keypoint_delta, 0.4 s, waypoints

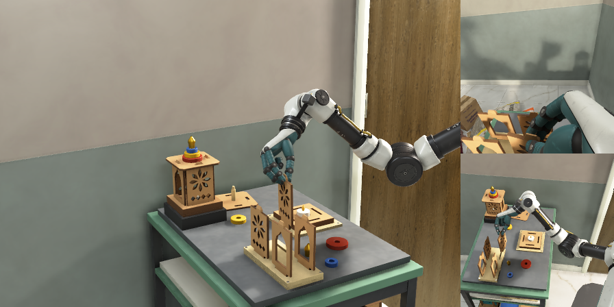R 123 530 1435, 20 75 -64, -95 0 -30, 1, tips 15 40 124, 23 55 126, 7 55 125, -10 38 59, -21 39 53. Base. Camera 748, -1 31 95, 100 2 0

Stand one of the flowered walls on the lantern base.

R566499544412500486420499505t503520492i499491497m499490495r500500500l501500500 B500500500
